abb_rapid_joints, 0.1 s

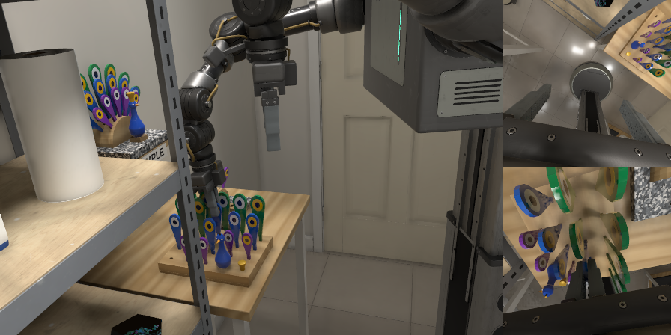R joints 83 18 -121 81 -57 6 -4, 511 -175 135, -13 5 -99, -35 -94 0, 5. L joints 120 21 -100 138 -70 19 -153, 362 139 440, 0 0 -100, 0 -100 0, 110. Torso joints 905. Base. Camera 382 836 663, 2 -93 -38, -100 1 -8
T_ROB_R: MoveAbsJ [82.9,17.6,-121.1,81.3,-56.6,6.1,-4.3], vmax, fine, tool0;
T_ROB_R: g_MoveTo 5.3;
T_ROB_L: MoveAbsJ [119.8,21.5,-100.2,137.5,-69.9,19.3,-152.9], vmax, fine, tool0;
T_ROB_L: g_MoveTo 110.0;
Set_torso [905.2];
Set_base [0.0,0.0,0.0];

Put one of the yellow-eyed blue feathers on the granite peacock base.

T_ROB_R: MoveAbsJ [88.4,19.5,-119.3,87.9,-60.2,7.1,5.4], vmax, fine, tool0;
T_ROB_R: g_MoveTo 0.3;
T_ROB_L: MoveAbsJ [119.7,21.4,-100.3,137.6,-69.9,19.1,-152.8], vmax, fine, tool0;
Set_torso [906.2];
Set_base [-0.1,0.0,0.0];
